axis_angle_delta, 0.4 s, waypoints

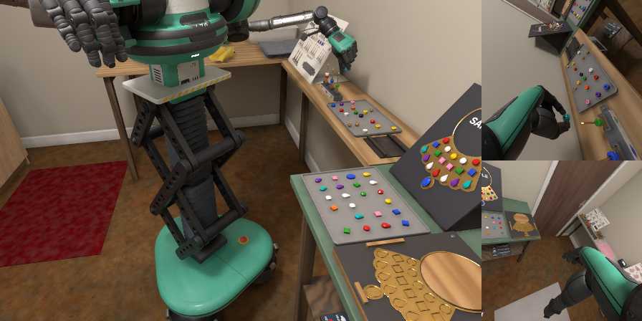R 342 -377 1241, 0 0 -100, 100 0 0, 96, tips 15 -12 123, 21 106 124, 4 106 125, -13 107 122, -28 104 102. L 215 634 941, 23 36 -90, -89 46 -4, 4, tips 15 -32 125, 16 -59 126, 7 -43 70, -10 -41 62, -22 -39 56. Base. Camera 780 -553 1334, -59 59 -55, 73 69 -4

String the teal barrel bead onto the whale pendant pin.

right position: -0.1 0.0 0.0; rotation: -0.53 -0.82 -0.19 0.2
left position: -6.7 2.9 0.0; rotation: 0.00 0.00 1.00 1.0; gripper: 0.0; thumb: 0.0 -0.5 -0.1; index: 0.1 0.4 -0.1; middle: 0.0 0.0 0.0; ring: 0.0 0.0 0.0; little: 0.1 -0.1 -0.1
base: 0.0 0.0 0.0
